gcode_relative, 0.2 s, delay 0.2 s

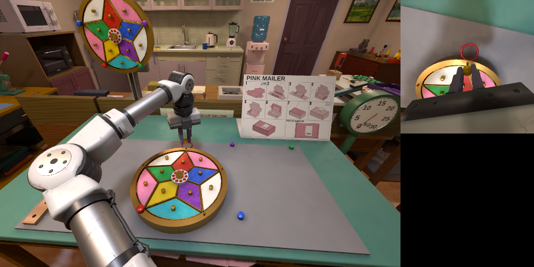R 764 99 955, 0 0 -100, 40 -91 0, 18. Base. Head 4 35. Camera 258 6 1342, 82 6 -57, 7 -100 0

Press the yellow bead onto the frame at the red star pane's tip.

G91 G1 X0.0 Y-0.2 Z-11.6 A0.0 B0.0 C0.0 S0.4
